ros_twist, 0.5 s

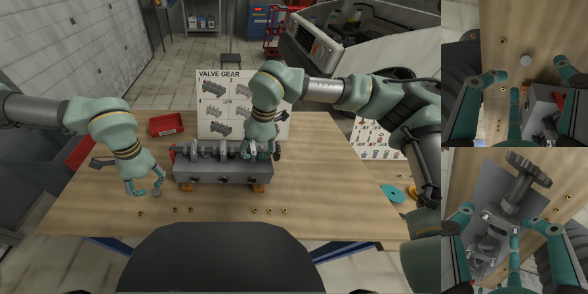R 454 -110 999, 0 0 -100, -100 1 0, 66, tips 0 -79 146, 20 11 147, -20 11 146. L 353 216 972, -3 1 -100, 78 62 -2, 65, tips 0 77 146, 19 -11 146, -20 -11 147. Base. Head 0 48. Camera 105 1 1416, 67 0 -75, 0 -100 0

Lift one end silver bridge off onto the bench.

right_twist: {linear: {x: 0.000, y: -0.001, z: 0.000}, angular: {x: 0.00, y: 0.00, z: 0.00}}
right_gripper: {position: 0.067}
right_thumb: {thumb_x: 0.000, thumb_y: 0.000, thumb_z: 0.000}
right_index: {index_x: 0.000, index_y: 0.000, index_z: 0.000}
right_middle: {middle_x: 0.000, middle_y: 0.000, middle_z: 0.000}
left_twist: {linear: {x: 0.099, y: -0.119, z: 0.086}, angular: {x: -0.02, y: -0.02, z: -0.70}}
left_gripper: {position: 0.066}
left_thumb: {thumb_x: 0.000, thumb_y: 0.000, thumb_z: 0.000}
left_index: {index_x: 0.000, index_y: 0.000, index_z: 0.000}
left_middle: {middle_x: 0.000, middle_y: 0.000, middle_z: 0.000}
cmd_vel: {linear: {x: 0.000, y: 0.000}, angular: {z: 0.000}}
head: {pan: 0.00, tilt: 0.00}
